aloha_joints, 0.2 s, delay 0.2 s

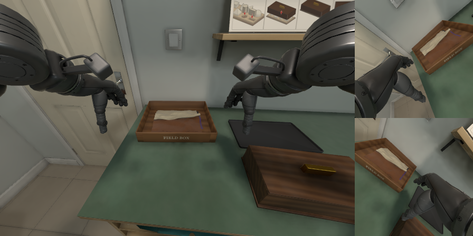R joints 129 52 -81 119 -97 90 -118, 464 -174 213, 10 0 -100, 99 10 10, 96, tips 16 -12 123, 21 102 125, 4 106 126, -12 107 122, -28 103 103. L joints 118 52 -67 119 80 -96 58, 465 186 216, 11 0 -99, -99 11 -11, 96, tips 15 12 123, 21 -106 124, 4 -106 125, -13 -107 121, -28 -105 102. Torso joints 176. Base. Head 0 26. Camera 175 0 412, 81 0 -58, 0 -100 0
[2.067, 0.909, -1.173, 2.084, 1.396, -1.682, 1.016, 1.00, 0.015, 0.012, 0.123, 0.021, -0.106, 0.124, 0.004, -0.106, 0.125, -0.013, -0.107, 0.121, -0.028, -0.105, 0.102, 2.255, 0.903, -1.408, 2.083, -1.685, 1.569, -2.057, 1.00, 0.016, -0.012, 0.123, 0.021, 0.102, 0.125, 0.004, 0.106, 0.126, -0.012, 0.107, 0.122, -0.028, 0.103, 0.103, 0.176, 0.000, 0.000, 0.000, 0.001, 0.449]

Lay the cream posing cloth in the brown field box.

done
